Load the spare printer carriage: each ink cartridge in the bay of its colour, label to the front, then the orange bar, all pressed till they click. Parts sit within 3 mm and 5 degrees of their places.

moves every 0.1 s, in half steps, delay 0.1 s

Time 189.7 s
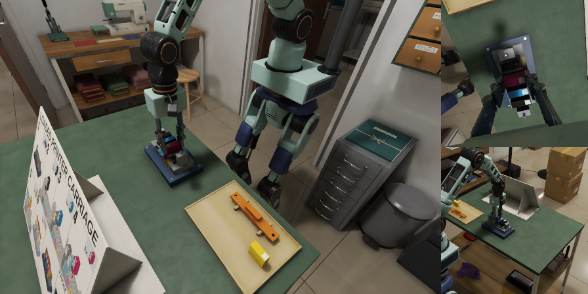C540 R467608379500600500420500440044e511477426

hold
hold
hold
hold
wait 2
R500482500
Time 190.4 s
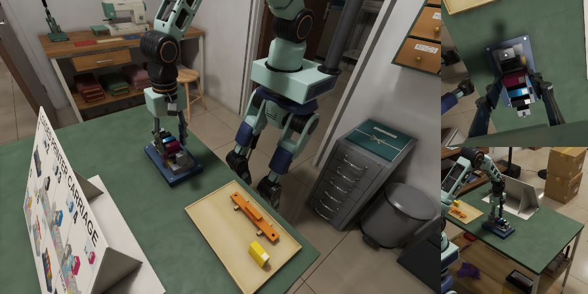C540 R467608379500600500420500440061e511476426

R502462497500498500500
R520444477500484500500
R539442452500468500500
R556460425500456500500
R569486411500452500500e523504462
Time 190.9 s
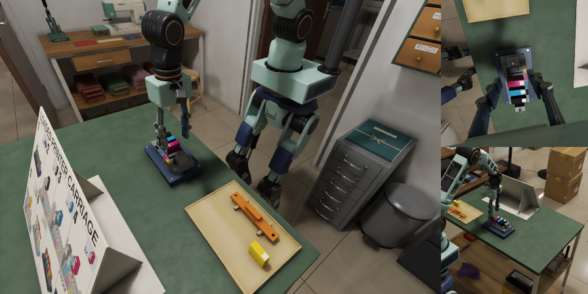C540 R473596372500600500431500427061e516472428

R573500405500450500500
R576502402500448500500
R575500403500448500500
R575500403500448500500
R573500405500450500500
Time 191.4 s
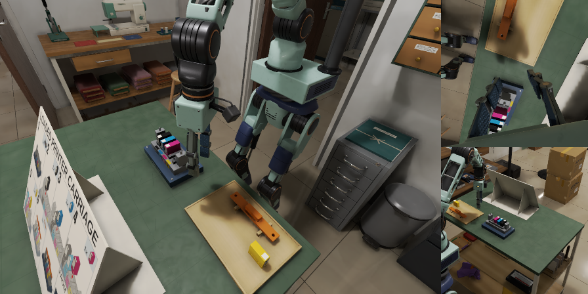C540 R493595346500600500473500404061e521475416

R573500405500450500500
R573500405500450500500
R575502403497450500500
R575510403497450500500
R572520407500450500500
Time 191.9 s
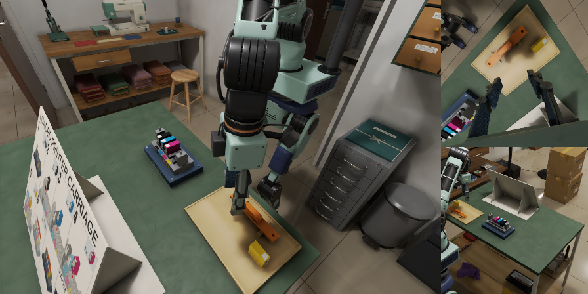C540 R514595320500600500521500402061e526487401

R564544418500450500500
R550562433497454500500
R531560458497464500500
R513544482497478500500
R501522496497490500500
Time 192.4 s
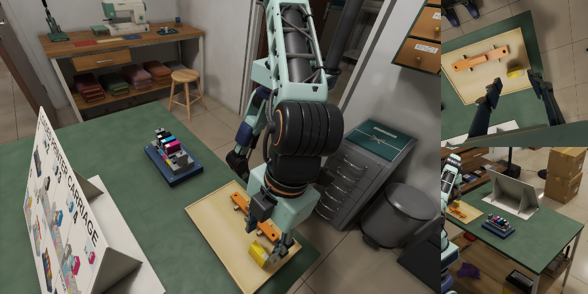C540 R527608303500600501558501418061e533507386

R498506499
hold
hold
R501516498
R501534496
R501542496
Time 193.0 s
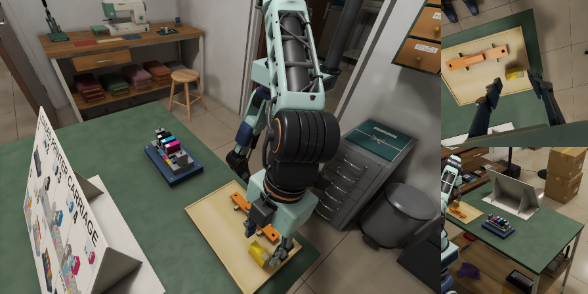C540 R527611303500600500560500420061e533509385

R500534497
R500522500
R500512500
R500506500
hold
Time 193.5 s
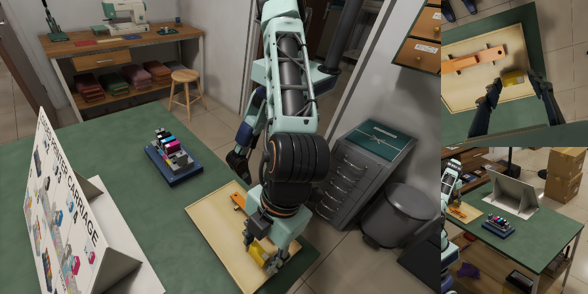C540 R528619302500600500560500420061e533514384

hold
R499500502500500500460
R499500502500500500460
R500500500500500500460
R501500498500500500460
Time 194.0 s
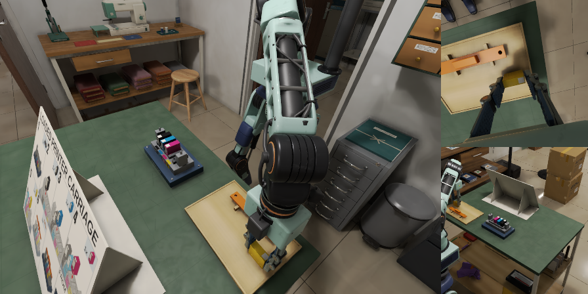C540 R527619303500600500560500420045e533514384

R500502500500500500490
R500502500500500500490
R500502500500500500490
hold
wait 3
R500484500
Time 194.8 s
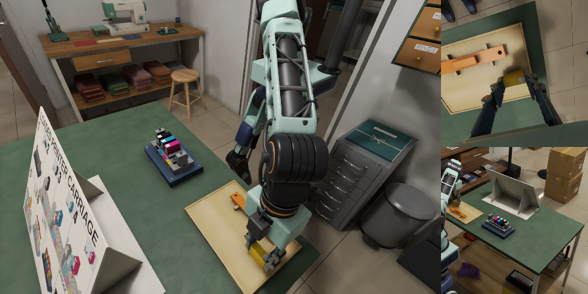C540 R527619302500600500560500420044e533514384

R499460502500502500500
R498424503500510500500
R493402512501522498500
R476404532501536498500
R457422558501546498500
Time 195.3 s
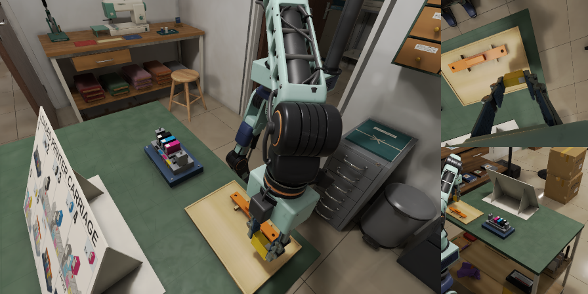C540 R527605303500600500553500415044e533505387

R440446577501552498500
R431468588501554498500
R429488592501552498500
R427496595503554500500
R428500593503554500500
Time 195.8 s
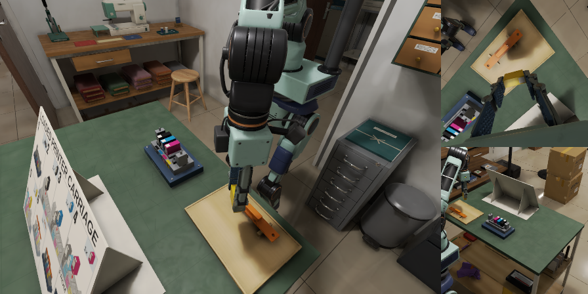C540 R511592323500600499508499400044e526484403

R429500592500552500500
R428500593500552500500
R427500595501554498500
R428500593503554500500
R429500592502552501500
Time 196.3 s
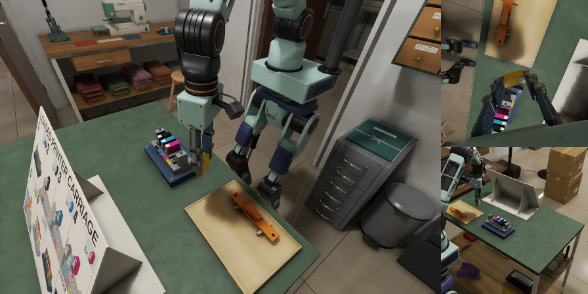C540 R491592349500600499458499409044e521474418

R432500591500550500500e494480535
R435500586501548498500
R449500564502536501500
R468500539502522501500
R487500518502510501500
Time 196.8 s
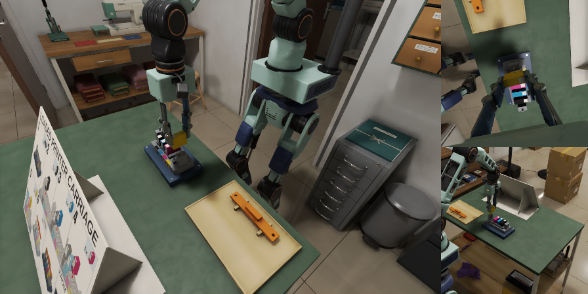C540 R473592371500600500423500436044e519469427

R495500506
hold
R501500498500500500500
R500504500
R497524500
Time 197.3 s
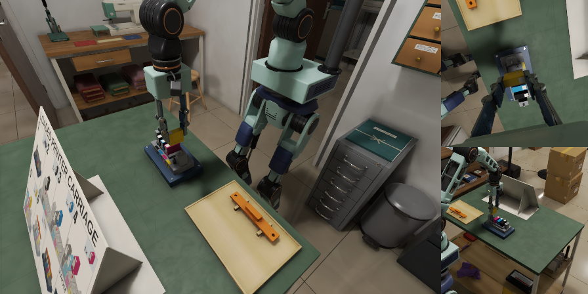C540 R471592374500600500420500440044e519469428

R494546501
R496554499
R497548500
R500534500
R502522501
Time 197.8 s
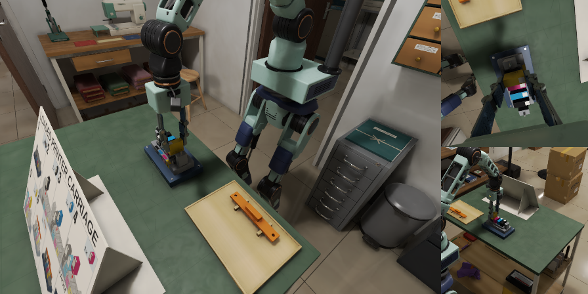C540 R470602374500600500420500440044e515474425

R502514501
R502516501
R500528503
R499536502
R497530500
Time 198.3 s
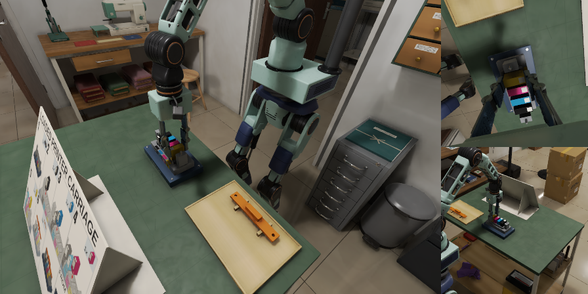C540 R471607374500600500420500440044e513476423

R497522500
R499522502
hold
R499520502
R499510502
R499500502
R499498502
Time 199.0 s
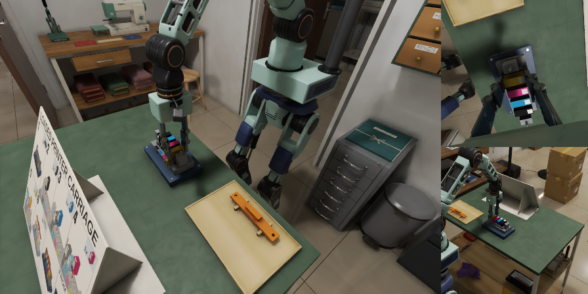C540 R471608374500600500420500440044e513477423

hold
hold
R497498500500502500517
hold
hold
hold
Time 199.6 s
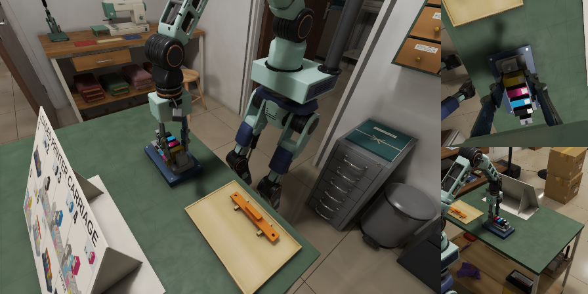C540 R471608374500600500420500440052e513477423

hold
hold
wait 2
R502480501
R504460498
R524444481
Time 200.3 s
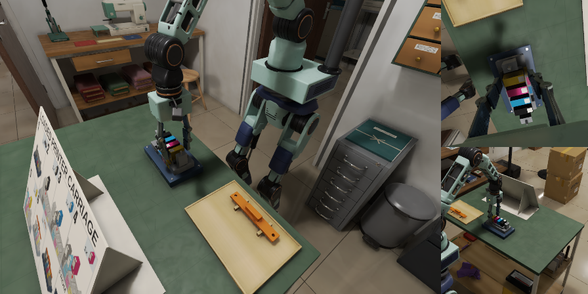C540 R471607374500600500420500440061e513476423

R551442458
R577462437
R593484425501500498478
R597498420
R598500419
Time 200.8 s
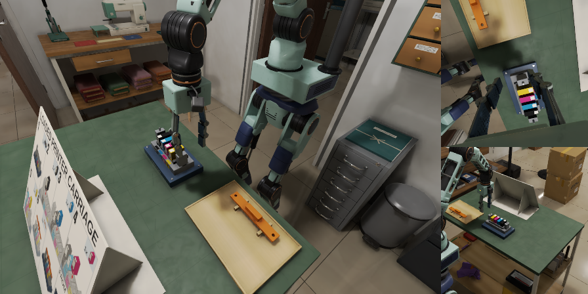C540 R486595362500600500420500440060e524470421

R597502420
R600504420
R597512420
R595524423
R583548432
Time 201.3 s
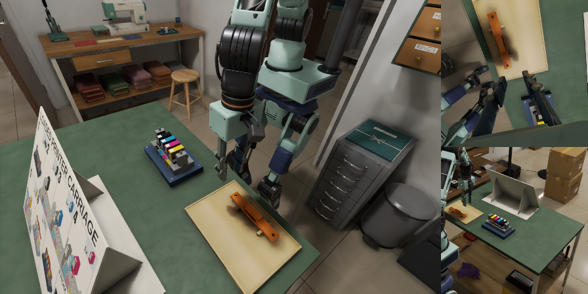C540 R513596340500600501420500441039e534474408

R565568446
R536566469
R514550488e507526478
R500524497496500499500e503510492
hold
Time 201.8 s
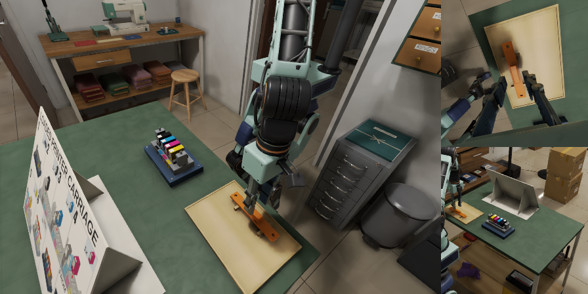C540 R528611329500600501420501441039e540485396

hold
hold
R497514500
R494526501
R494528501
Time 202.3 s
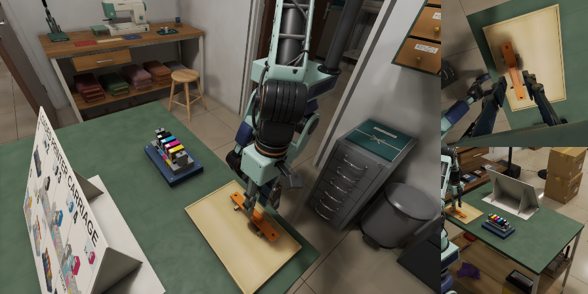C540 R528613329500600500420500440039e539485395

R498522499
R500516500
R500510500
hold
hold
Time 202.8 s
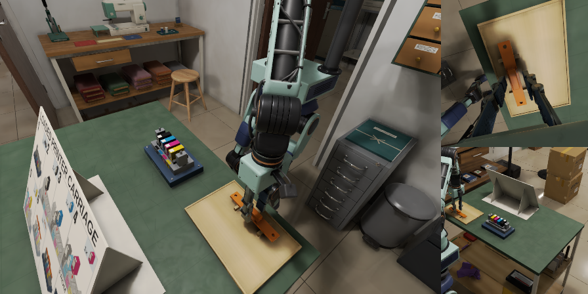C540 R527618329500600500420500441039e539489394

R500500500500500500460
hold
hold
hold
hold
hold
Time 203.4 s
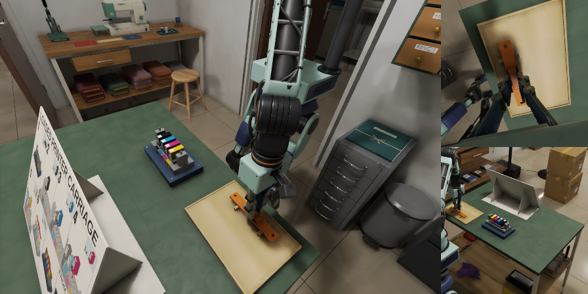C540 R527619329500600500420500441015e539489394

hold
hold
hold
hold
R500482500
R498460503
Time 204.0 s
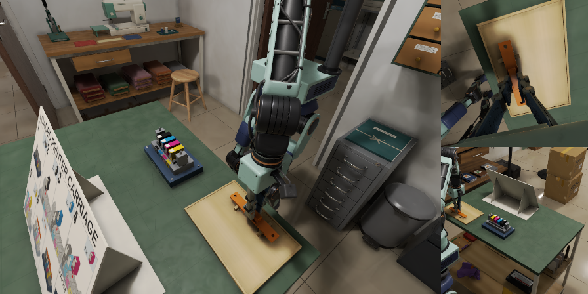C540 R527618329500600500420500441014e539489394

R489430512
R475412524
R453416542
R434432558
R423458570
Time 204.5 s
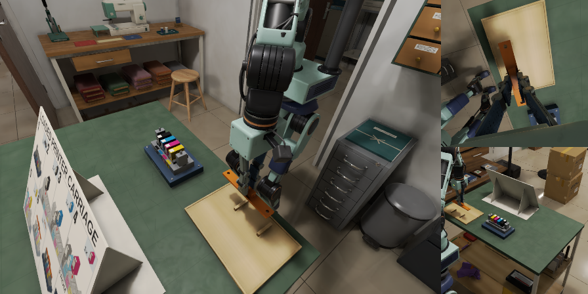C540 R519599335500600499420500440014e538477403

R417478575
R413492577
R411498576
R411500579502498501500
R411502579
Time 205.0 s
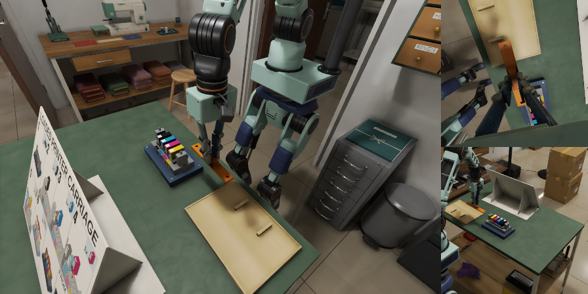C540 R496594355501600499420500440014e529470417

R413500577502500501500
R414500575
R415500574502500501500
R420500570
R440500553
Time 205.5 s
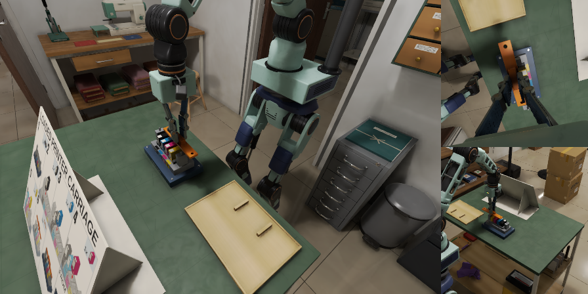C540 R472594376501600500420500440014e519469428

R462500534
R481500516
hold
hold
hold
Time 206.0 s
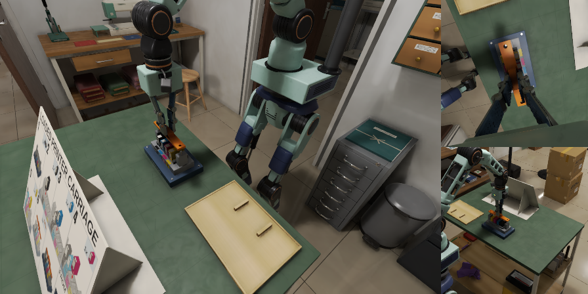C540 R465594382500600500420500440014e515470432

R500510500497500498500
R498520499495500496500
R497522500
R498518499
R500520500
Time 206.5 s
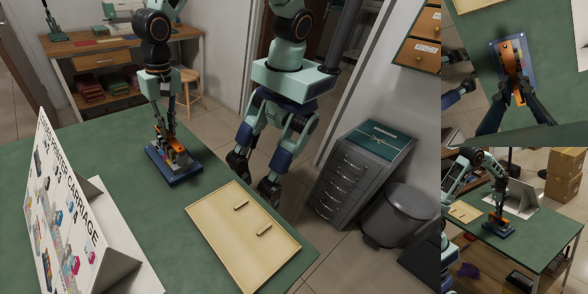C540 R464598382502600498420500440014e513472432

R499524502
R499528502498500499500
R499534502
R497534500
R497534500
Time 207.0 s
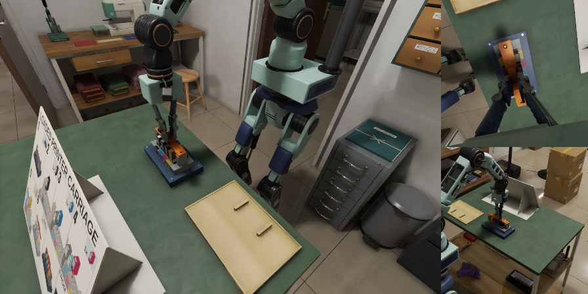C540 R465600382501600498420500440014e511473431

hold
hold
R497514500
R497498500
R497494500
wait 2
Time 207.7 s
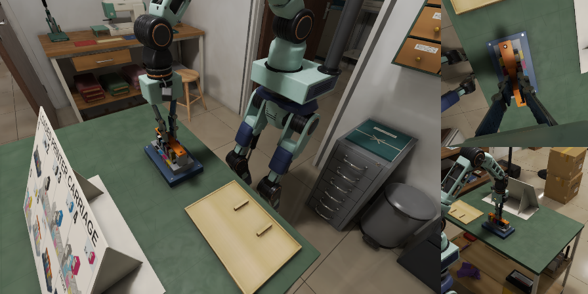C540 R465600382502600498420500440014e512473431

R497494500500500500540
R497494500500500500540
R499496502498500499540
R500500500498500499536
hold
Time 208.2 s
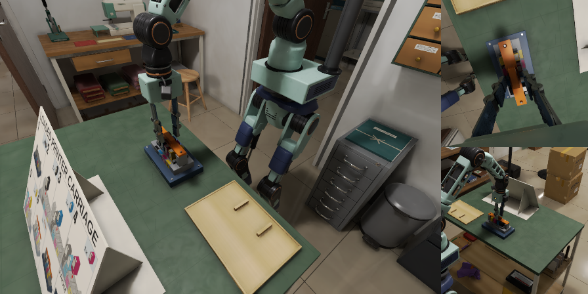C540 R464600382502600497420500440046e512473432

hold
hold
hold
R500492500
R500478500
R500454500502500501500
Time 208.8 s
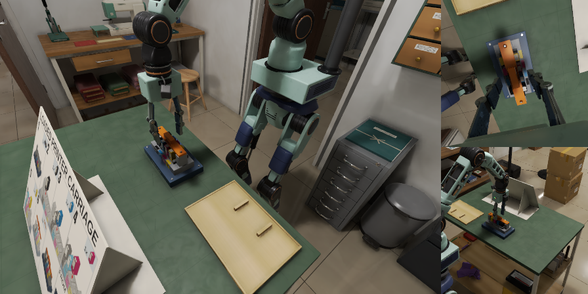C540 R464598382502600497420500440062e512472432

R502430501
R502414501503500502500
R500410503
R500424500503500500500
R500448500503500500500
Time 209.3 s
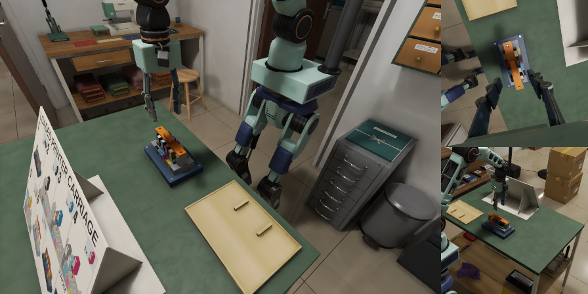C540 R464578382500600499420499440062e520465436

R500472500
R500488500
hold
hold
hold
